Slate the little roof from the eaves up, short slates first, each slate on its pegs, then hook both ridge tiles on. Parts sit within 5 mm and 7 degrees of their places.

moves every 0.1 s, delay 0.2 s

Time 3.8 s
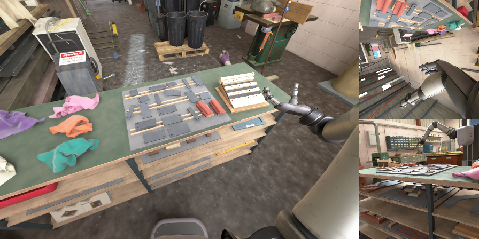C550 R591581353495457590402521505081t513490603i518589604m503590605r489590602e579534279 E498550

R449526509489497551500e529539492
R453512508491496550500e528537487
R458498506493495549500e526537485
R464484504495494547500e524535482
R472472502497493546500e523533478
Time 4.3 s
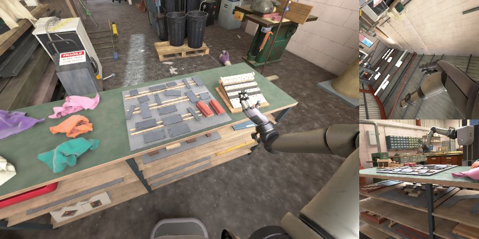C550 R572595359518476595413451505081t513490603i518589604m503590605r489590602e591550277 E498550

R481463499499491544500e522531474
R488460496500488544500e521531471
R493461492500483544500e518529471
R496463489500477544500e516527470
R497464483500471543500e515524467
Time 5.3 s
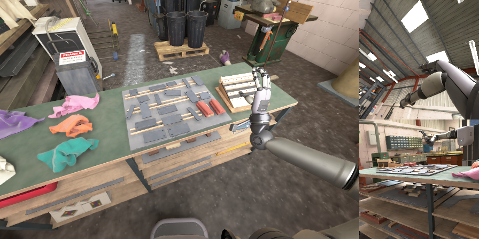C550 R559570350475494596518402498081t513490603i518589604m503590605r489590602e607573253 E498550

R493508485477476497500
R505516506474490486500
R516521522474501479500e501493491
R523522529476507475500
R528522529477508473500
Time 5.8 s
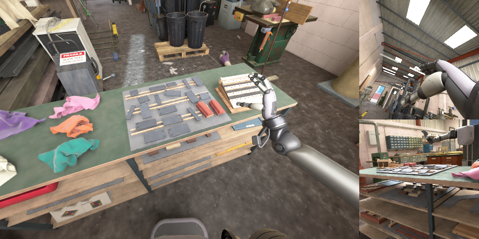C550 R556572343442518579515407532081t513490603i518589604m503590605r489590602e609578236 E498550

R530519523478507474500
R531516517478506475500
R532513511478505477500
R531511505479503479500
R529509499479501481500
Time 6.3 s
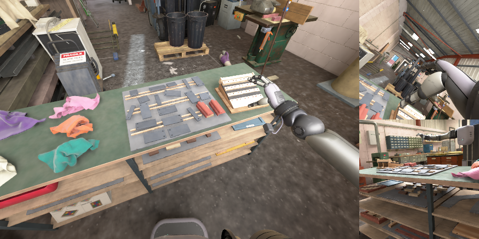C550 R570583353466564569486424563081t513490603i518589604m503590605r489590602e609575237 E498550

R527507494480499483500
R525505490481498485500
R523503486482497486500
R521500483482496488500
R519498481483495489500
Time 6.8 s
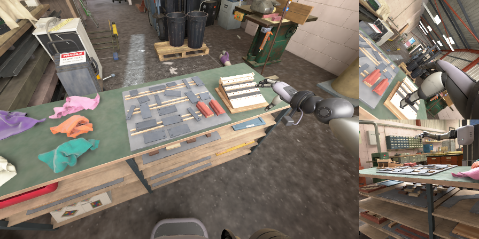C550 R581587351483585550471447580081t513490603i518589604m503590605r489590602e609574239 E498550

R517497480484494491500
R515497479485494492500
R514496478486493493500
R512495478487493494500
R510494478488493495500
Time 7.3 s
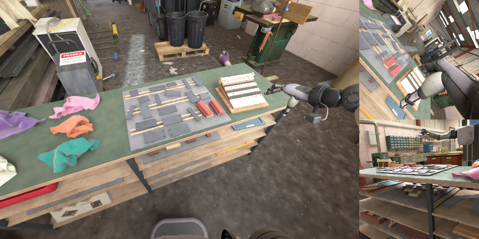C550 R590587342493596527459472587081t513490603i518589604m503590605r489590602e609573240 E498550

R509493479489493496500
R508493480490493496500
R507494481491493497500
R505494483492494497500
R504494485494494498500
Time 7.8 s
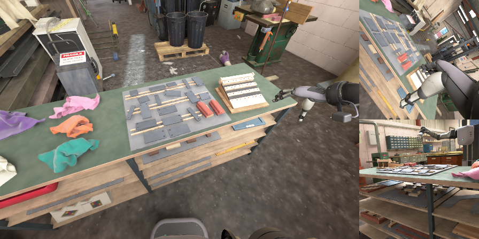C550 R595585332498599511449489585081t513490603i518589604m503590605r489590602e609572241 E498550

R504494487494495498500
R503495488495496499500
R502496490496497499500
R501497493497497499500
R500498495
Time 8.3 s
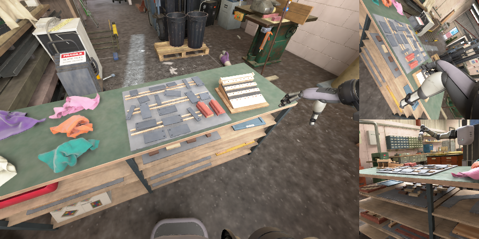C550 R597583326500600502442498582081t513490603i518589604m503590605r489590602e609572242 E498550

hold
R499499499
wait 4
R498499500
hold
hold
R498499500
hold
hold
hold
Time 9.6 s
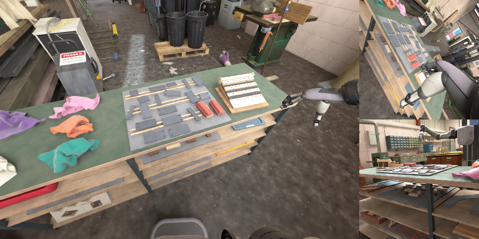C550 R597582324500600500440500580081t513490603i518589604m503590605r489590602e609571242 E498550

B503499502
B511495507
B521489514
B532484521
B542480527
B550477532
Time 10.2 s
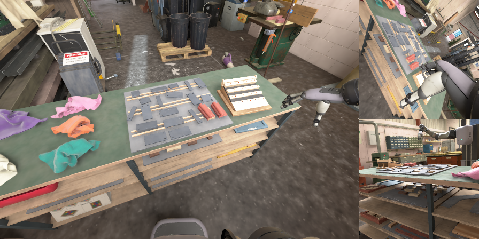C550 R597581325500600501440500580081t513490603i518589604m503590605r489590602e609572241 E498550

B556475535
B560473538
B562472539
B561472540
B559474538
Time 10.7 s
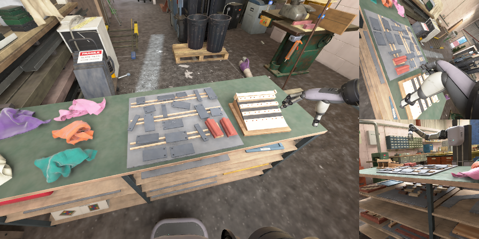C550 R597582325500600500440500580081t513490603i518589604m503590605r489590602e608571237 E498550

B554476535
B547478530
B539481526
B530486520
B519491513
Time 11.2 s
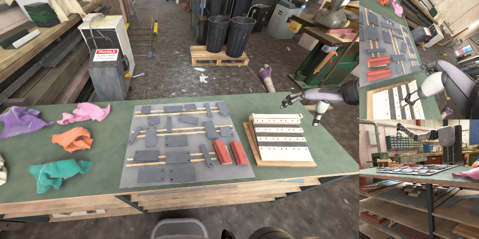C550 R597582324500600500440500580081t513490603i518589604m503590605r489590602e608571238 E498550

B508496505
hold
hold
hold
hold
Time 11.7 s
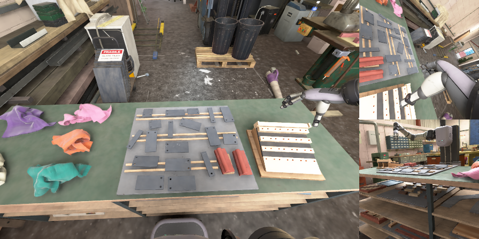C550 R597582324500600500440500580081t513490603i518589604m503590605r489590602e609572242 E498550

hold
hold
hold
hold
R499503500e500503500
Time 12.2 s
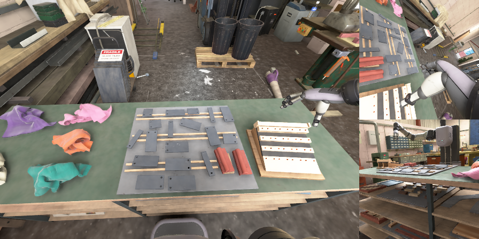C550 R597582324500600500440500580081t513490603i518589604m503590605r489590602e609571242 E498550

R499509500e500510500
R499517500e500518500
R499525500e500524499
R499532500e500528497
R499531500e500528498
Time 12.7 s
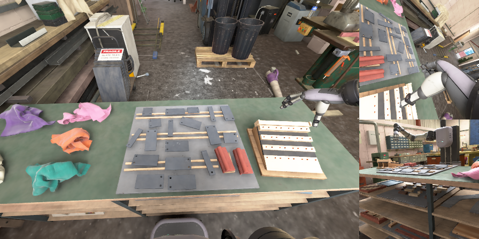C550 R597582324500600500440500580081t513490603i518589604m503590605r489590602e609571242 E498550

R499529500e500528499
R499527500e500528500
R499527500e500528500
R499527500e500528500
R499526500e500528500
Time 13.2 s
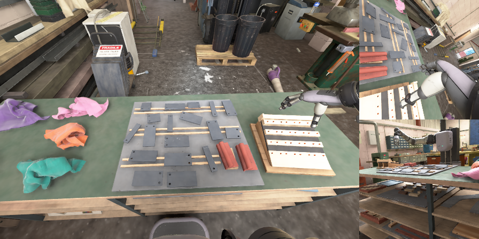C550 R597584324500600500440500580081t513490603i518589604m503590605r489590602e609571241 E498550

R499527500e500528500
R499526500e500528500
R499524500e500527501
R499519500e500525502
hold
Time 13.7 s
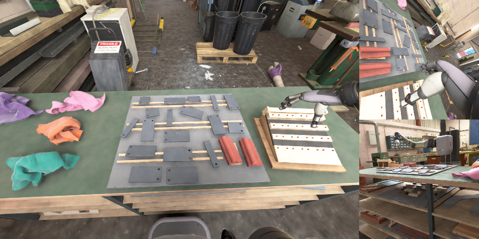C550 R597584325500600500440500580081t513490603i518589604m503590605r489590602e609571241 E498550

hold
hold
hold
E495501
E478505
E458509
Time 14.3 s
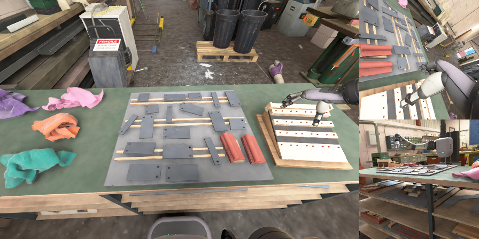C550 R597582325500600500440500580081t513490603i518589604m503590605r489590602e609571242 E498550

E449512
E460509
hold
hold
hold
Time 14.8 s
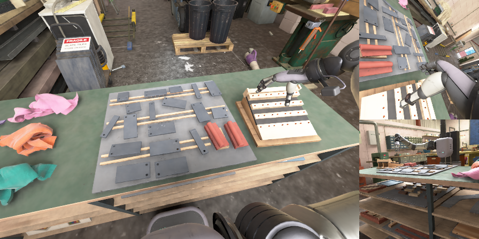C552 R579581341500600500427500569081t513490603i518589604m503590605r489590602e605571261 E488552

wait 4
Ri499500500m500496500r500499500
Ri498500500m500476497r500485501
Ri496500500m501455480r500459492
Ri496500500m501454466r502446467
Rm501470461r502460457
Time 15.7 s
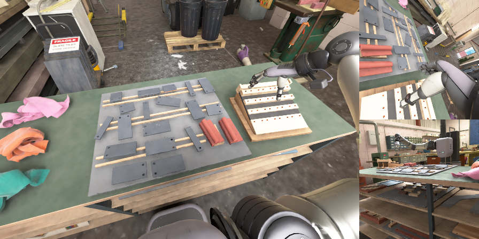C553 R575581343500600500425500566081t513490603i517589604m503583605r489587603e604571265 E486553

Rr502482464
hold
Rr501499494
Rt500503501i500496501r500500496
R497500501499503500500t500510501i500495501
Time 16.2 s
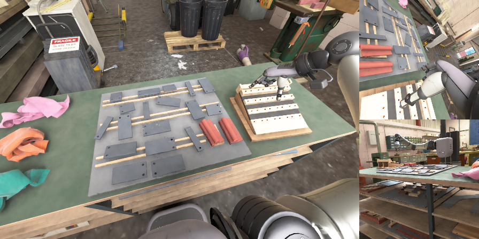C553 R575581343500600500425500566060t513489603i513588604m505537564r491533560e604571265 E486553

R495500504499507501500t500510501i500495501
R492502508498514502500t500506500i500498499
R489503512497520504500t500503500
R484506518496526505500
R479509524496531506500
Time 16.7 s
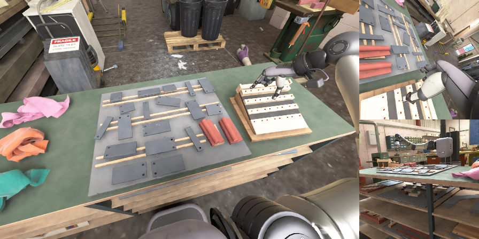C553 R574581344499600499430500571046t513499605i513579607m505536563r491533556e604570265 E486553

R472513530497535507500
R467516536497538508500i500505499
R463519540498538509500t500509500i500499500m500500499r500500499
R461520543499538509500t499500500i499505498
R459521544501537509500t500499500i500501499
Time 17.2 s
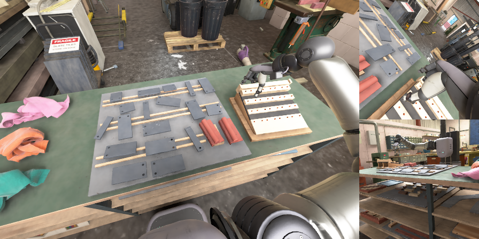C553 R565586355489599496467500594045t513500605i513578607m505536563r491533556e603569270 E486553

R457522545501536509500i500501499
R456522546502536509500t500507500i500494501e471494543
R456523546503536508500t501520500i501482502m501500498r500500498e463496548
R456523546504536508500t500501500i500499500m501500500r500501500
R456523545505536508500t500492499i500504498m500500501r500500501
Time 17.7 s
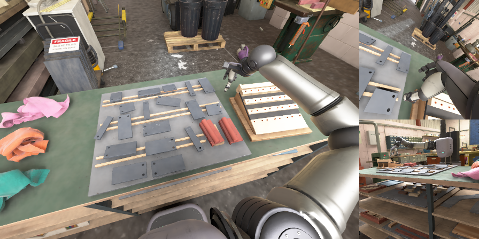C553 R548595373476597504519500598043t513502605i513579606m505536562r491533555e594565285 E486553

R458523543506537507500
R459522541506538507500
R462521538507539506500t500497500
R464520535508540506500e427511533
R470517528508537504500e428513526
